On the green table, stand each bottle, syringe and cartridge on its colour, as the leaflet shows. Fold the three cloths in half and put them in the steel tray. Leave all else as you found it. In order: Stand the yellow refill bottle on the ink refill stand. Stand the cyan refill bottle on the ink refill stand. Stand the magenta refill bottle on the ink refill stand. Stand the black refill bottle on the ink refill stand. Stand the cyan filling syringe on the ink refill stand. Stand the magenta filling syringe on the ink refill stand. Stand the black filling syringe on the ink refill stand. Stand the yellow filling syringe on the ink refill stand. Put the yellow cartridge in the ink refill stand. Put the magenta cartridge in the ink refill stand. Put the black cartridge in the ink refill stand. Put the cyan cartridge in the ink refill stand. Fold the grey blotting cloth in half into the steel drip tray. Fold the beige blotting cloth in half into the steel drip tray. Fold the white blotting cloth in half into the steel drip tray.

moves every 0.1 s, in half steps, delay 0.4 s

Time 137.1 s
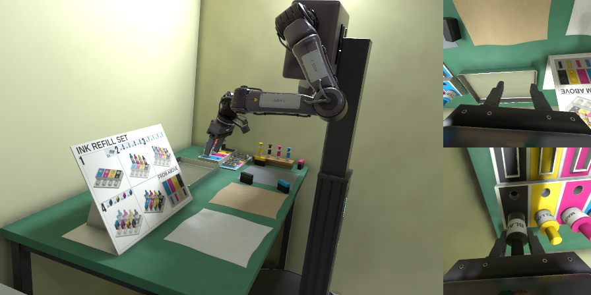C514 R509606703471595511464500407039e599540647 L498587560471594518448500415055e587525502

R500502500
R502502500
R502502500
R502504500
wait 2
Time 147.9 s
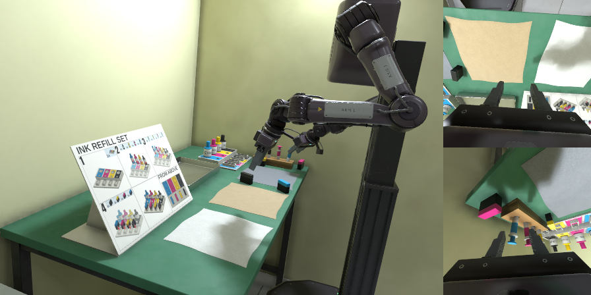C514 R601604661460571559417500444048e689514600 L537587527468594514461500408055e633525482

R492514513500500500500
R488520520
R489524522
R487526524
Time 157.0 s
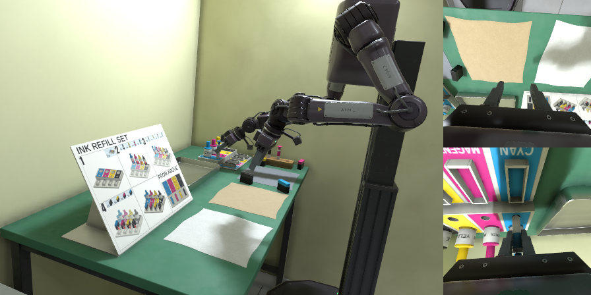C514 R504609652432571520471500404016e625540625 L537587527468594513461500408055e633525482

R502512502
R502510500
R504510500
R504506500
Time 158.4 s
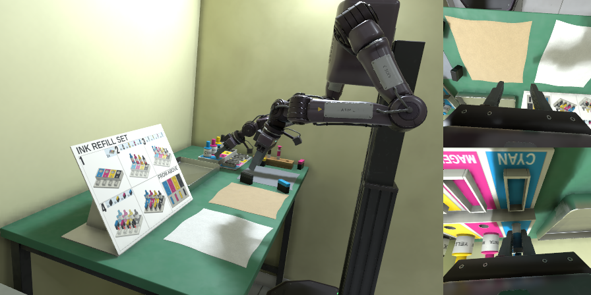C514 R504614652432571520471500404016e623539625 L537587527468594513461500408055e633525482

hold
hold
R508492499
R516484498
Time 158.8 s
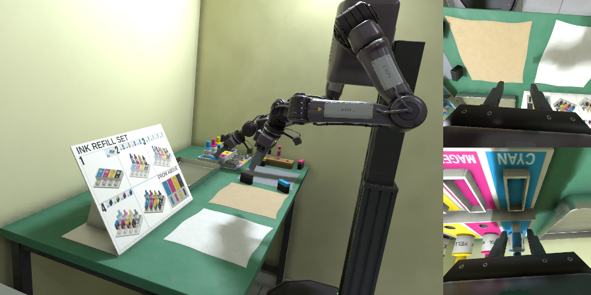C514 R504614652432571520471500404040e623539625 L537587527468594513461500408055e633525482

R526476495
R531470492 L504498500
R533466490
R531468492
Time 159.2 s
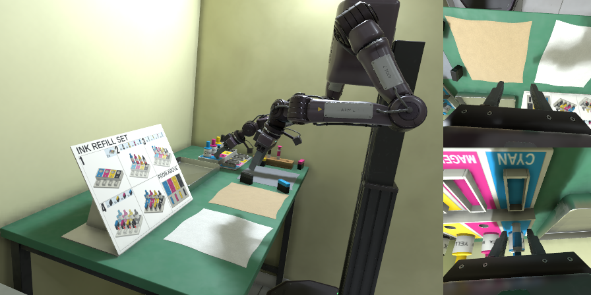C514 R504613651432571520471500404040e625540625 L537587527468594513461500408055e633525482

R526476495
R518484496
R508490497
hold
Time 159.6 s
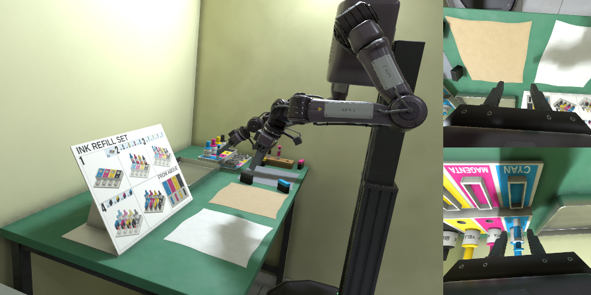C514 R511606649432571520472500404040e634540624 L537587527468594514461500408055e633525482

hold
hold
R516498500
R532496502500502502500
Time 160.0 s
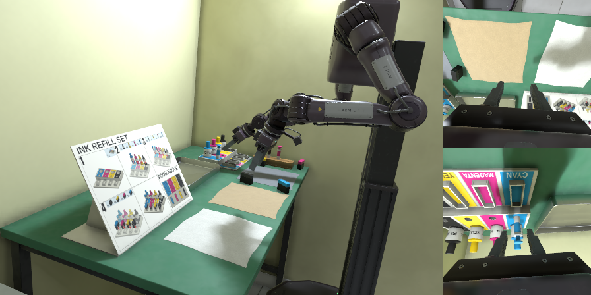C514 R514603649432571520472500404040e637540623 L537587527468594513461500408055e633525482

R555496501500506502500
R573494501500508500500
R585496502500508500500
R589496503500508500500
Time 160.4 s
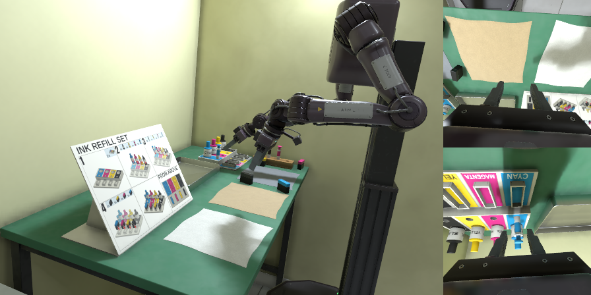C514 R517603649432571521471500404040e640540623 L537587527468594514461500408055e633525482

R589494501500508500500
R589494501500510500500
R589496501500510500500
R589496501500508502500
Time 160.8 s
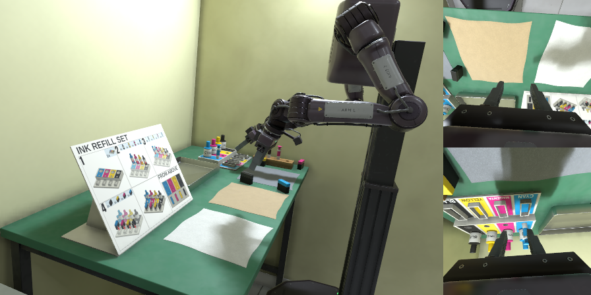C514 R535602649434571525465500406040e656537620 L537587527468594514461500408055e633525482

R589494503500508502500
R591494501500508500500
R591496501500510500500
R589496501500510500500
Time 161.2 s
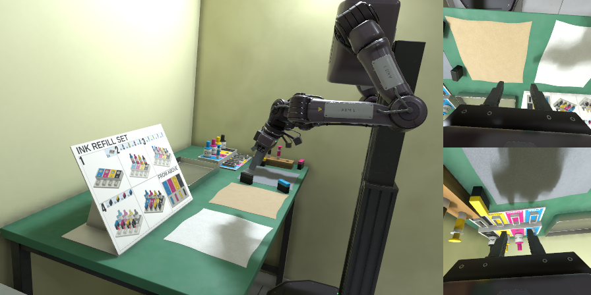C514 R554601649435571529459500409040e672530616 L537587527468594513461500408055e633525483

R587496503500508500500
R582496508500508500500e546448498
R567500520500506500500
R551504534500504500500
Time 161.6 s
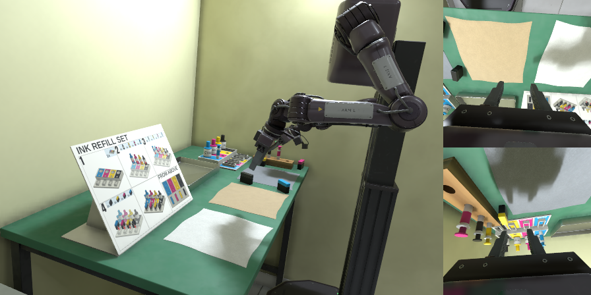C514 R574600649438571533453499412040e686520613 L537587527468594513461500408055e633525483

R534508550
R521512558
R511514557
R504516550
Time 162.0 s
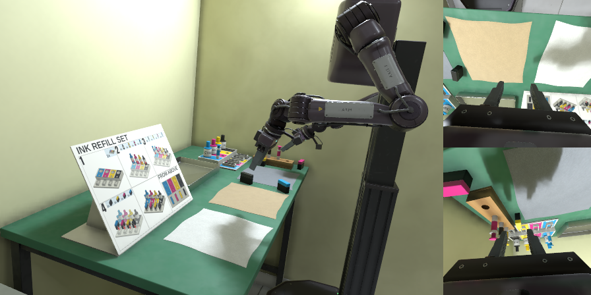C514 R589600654439571536449499414040e694511614 L538587527468594514461500408055e633525482

R494522537
R483526524
R476528517
R474530515
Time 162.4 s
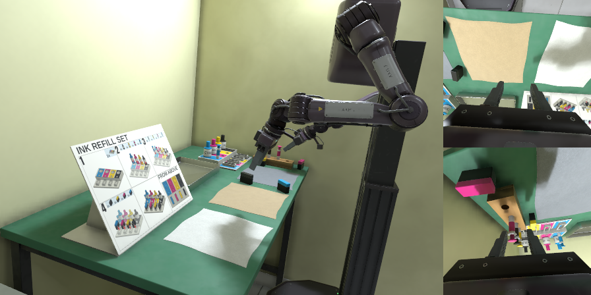C514 R592603667439571536449499414040e694511621 L538586527468594513461500408055e633525482

R476530515
R477526513
R483518508
R491512505
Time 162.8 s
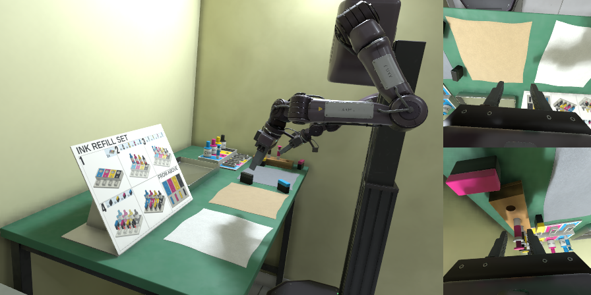C514 R587609671439571536448499414040e689518624 L538587527468594513461500408055e633525482

hold
hold
hold
R500500500500500500495
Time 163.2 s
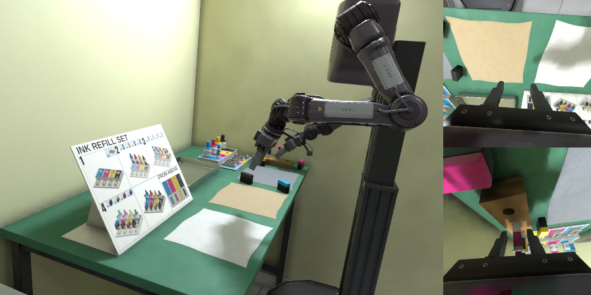C514 R583614673439571536448499414040e684522625 L537587527468594513461500408055e633525482

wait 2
R502498500
hold
R502498500500500500495
hold
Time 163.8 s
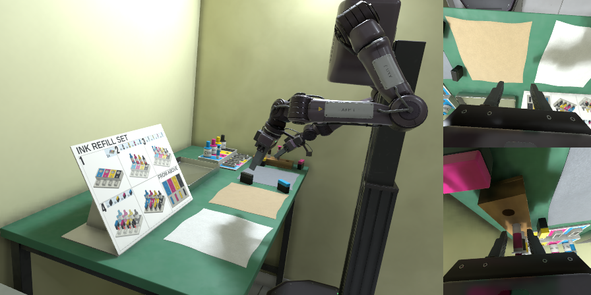C514 R583614673439571536448499414040e684522625 L537587527468594513461500408055e633525482

R500500500502500500495
hold
R500500500500500502495
hold
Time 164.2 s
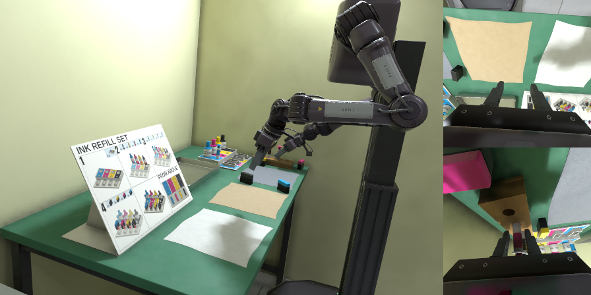C514 R583614673439571536448499414030e684522625 L538587527468594513461500408055e633525482

R502498500500500500495
hold
R500498500500500500495
hold
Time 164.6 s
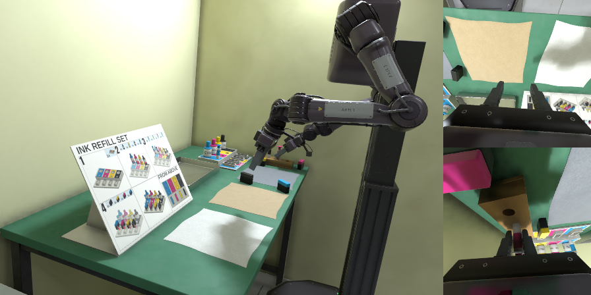C514 R583614673439570536449500414020e684522625 L537587527468594513461500408055e633525482

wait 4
R502500498
hold
hold
hold
R500494498
R500484498
R502474500
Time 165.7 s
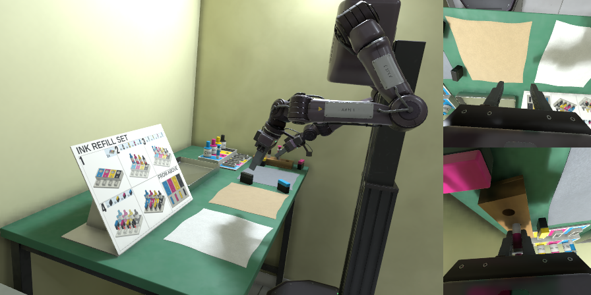C514 R583614673439570536449500414016e684522625 L537587527468594513461500408055e633525482

R502466500
R499460494
R496460484500498500500
R488466465500494500500
R480474448500492500500
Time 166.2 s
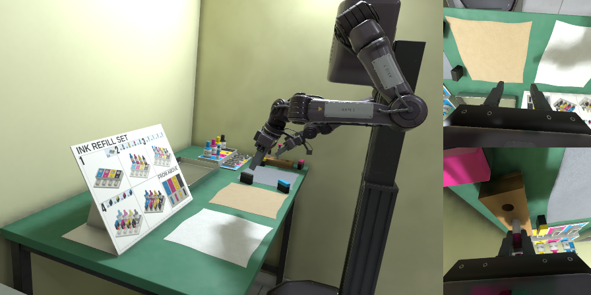C514 R583610673439571536448500414016e686520625 L537587527468594513461500408055e633525482

R467480444500490500500
R453484447500488500500
R438490467500490500500
R424496485500490500500
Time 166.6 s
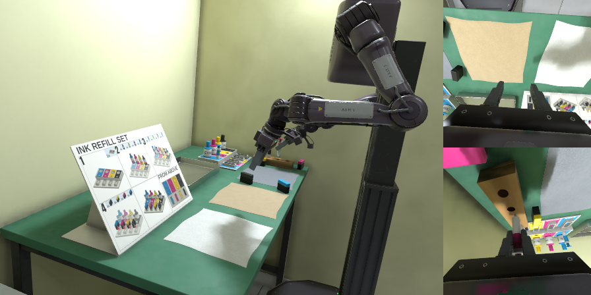C514 R581602668438571534451500413016e689517623 L538586527468594513461500408055e633525482

R417500496500490500500
R416500502500492500500
R416498502498492500500
R416498502498490500500
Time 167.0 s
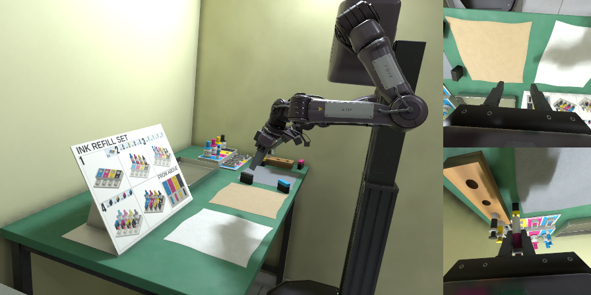C514 R569599658436571530458500409016e682523624 L538586527468594514461500408055e633525482

R415498500500490500500
R416498502500492500500
R416500506500492500500
R417500510500492500500
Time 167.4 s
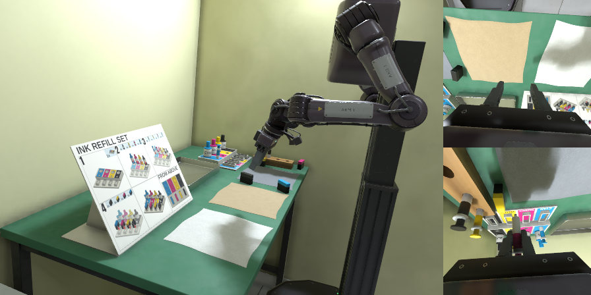C514 R550599659434571525464499407016e668532628 L537587527468594513461500408055e633525482

R420502518
R425506525
R433508526
R442510521
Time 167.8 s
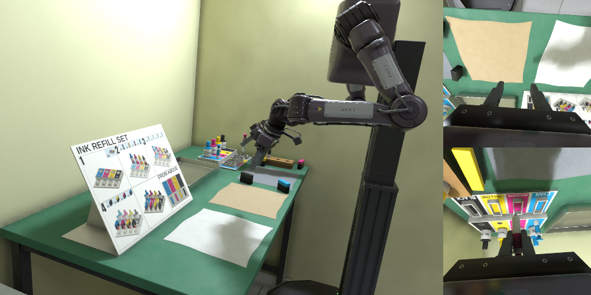C514 R530600660432571521471500404016e651538632 L537587527468594513461500408055e633525482

R462514515
R481518508
R496518502
R502516500
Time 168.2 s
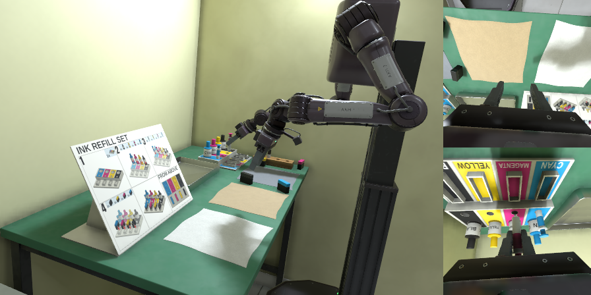C514 R514602665432571520472500404016e635539635 L537587527468594513461500408055e633525482

R502514500
R502512500
R502510500
R502506500
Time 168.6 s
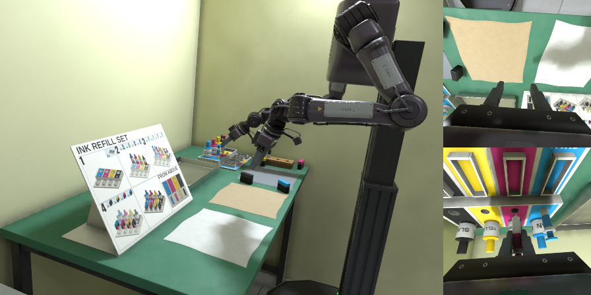C514 R509606667432571520472500404016e630538636 L537587527468594513461500408055e633525482

hold
hold
hold
hold
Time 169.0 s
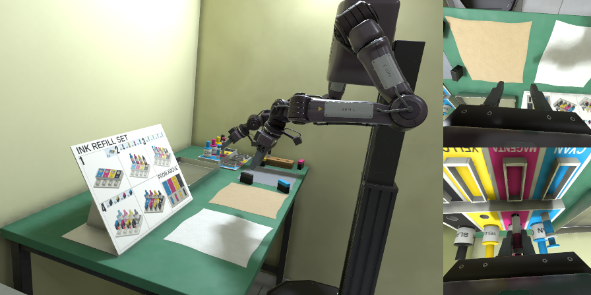C514 R509609667432571520472500404016e629538636 L537587527468594513461500408055e633525482

hold
R504498500
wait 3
R502500502
R502502502
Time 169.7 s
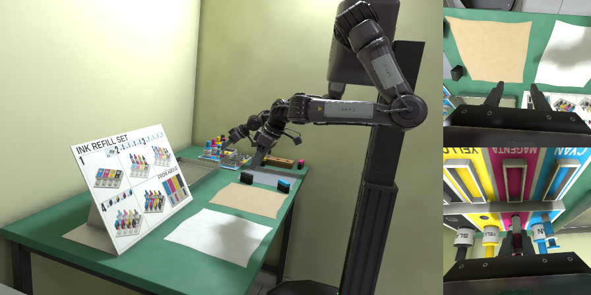C514 R510609667432571520472500404016e630538635 L537587527468594513461500408055e633525482

R502504502
R502504500
R502506498
R502510498
R502512500
R502512502
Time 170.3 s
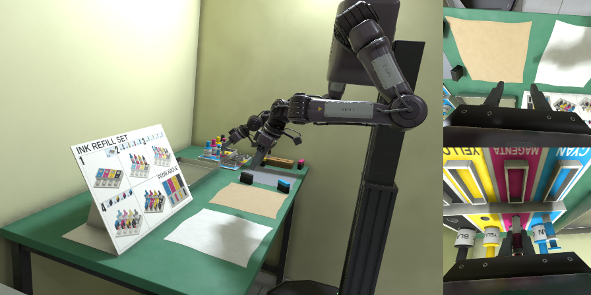C514 R510610667432571520472500404016e629538636 L537587527468594513461500408055e633525482

R500510500
R500506500
R502504500
hold
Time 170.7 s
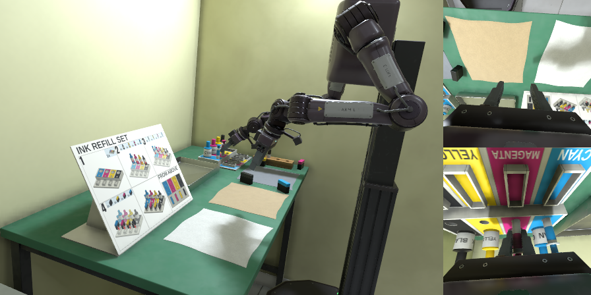C514 R510612667432571520472500404016e628538636 L537587527468594513461500408055e633525482

hold
hold
R504498500500500500524
hold
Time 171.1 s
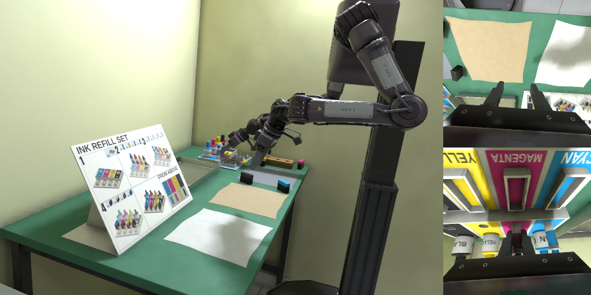C514 R510614667432571520472500404016e627538635 L537587527468594513461500408055e633525482

hold
hold
hold
hold
hold
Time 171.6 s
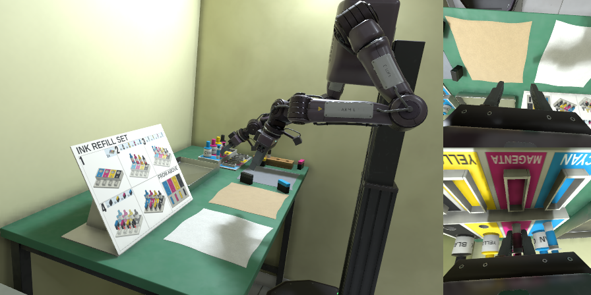C514 R510614667432571520472500404032e627538635 L537587527468594513461500408055e633525482

hold
R506492499
R514484496
R523476493
